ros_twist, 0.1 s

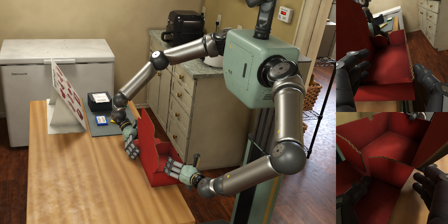R 481 -123 886, -34 83 -43, 86 46 21, 79, tips 0 -49 145, 23 48 147, 0 48 147, -23 47 147. L 384 85 937, 13 -96 -23, -94 -4 -34, 80, tips 0 50 145, 23 -48 146, 0 -48 146, -23 -52 146. Base. Camera 893 1242 1821, -32 -84 -45, -95 31 9

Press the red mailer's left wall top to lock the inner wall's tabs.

right_twist: {linear: {x: 0.000, y: 0.000, z: 0.000}, angular: {x: 0.00, y: 0.00, z: 0.00}}
right_gripper: {position: 0.092}
right_thumb: {thumb_x: 0.000, thumb_y: 0.000, thumb_z: 0.000}
right_index: {index_x: 0.000, index_y: 0.000, index_z: 0.000}
right_middle: {middle_x: 0.000, middle_y: 0.000, middle_z: 0.000}
right_ring: {ring_x: 0.000, ring_y: 0.000, ring_z: 0.000}
left_twist: {linear: {x: 0.000, y: 0.000, z: 0.000}, angular: {x: 0.00, y: 0.00, z: 0.00}}
left_gripper: {position: 0.080}
left_thumb: {thumb_x: 0.000, thumb_y: 0.000, thumb_z: 0.000}
left_index: {index_x: 0.000, index_y: 0.000, index_z: 0.000}
left_middle: {middle_x: 0.000, middle_y: 0.000, middle_z: 0.000}
left_ring: {ring_x: 0.000, ring_y: 0.000, ring_z: 0.000}
cmd_vel: {linear: {x: 0.000, y: 0.000}, angular: {z: 0.00}}
